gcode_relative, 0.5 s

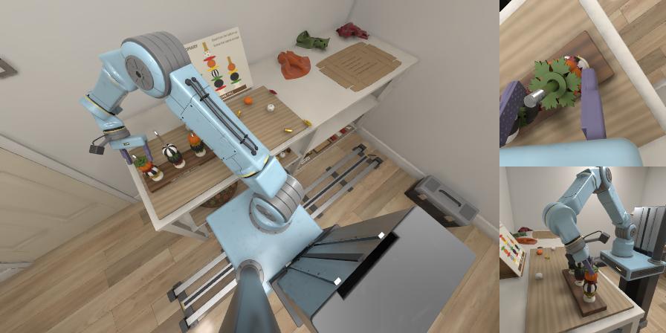R 484 323 176, -50 23 -84, 42 91 0, 60. Camera -8 147 702, 37 -27 -89, -58 -81 0

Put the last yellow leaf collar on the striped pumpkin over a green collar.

G91 G1 X15.3 Y-14.2 Z19.0 A0.1 B-0.3 C1.5 S60.3
